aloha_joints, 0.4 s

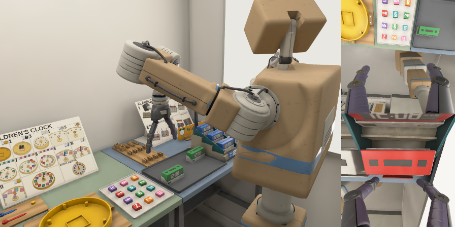R joints -58 120 5 83 -38 23 -150, 297 -588 67, -6 1 -100, -14 -99 -1, 85, tips 0 -52 146, 0 51 147. L joints 118 23 -101 105 -83 25 -98, 367 180 273, 0 0 -100, 0 -100 0, 126, tips 0 75 146, 0 -74 147. Torso joints 604. Base. Camera -195 818 636, 60 -74 -29, -78 -62 -3
[2.060, 0.398, -1.761, 1.841, -1.455, 0.428, -1.716, 1.00, 0.000, 0.075, 0.146, 0.000, -0.074, 0.147, -1.011, 2.103, 0.095, 1.455, -0.657, 0.399, -2.623, 0.68, 0.000, -0.052, 0.146, 0.000, 0.051, 0.147, 0.604, 0.000, 0.000, 0.000]

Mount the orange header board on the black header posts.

[2.059, 0.397, -1.761, 1.840, -1.455, 0.428, -1.716, 1.00, 0.000, 0.075, 0.146, 0.000, -0.074, 0.147, -0.895, 2.107, 0.047, 1.493, -0.715, 0.418, -2.635, 0.68, 0.000, -0.051, 0.146, 0.000, 0.051, 0.147, 0.604, 0.000, 0.000, 0.000]
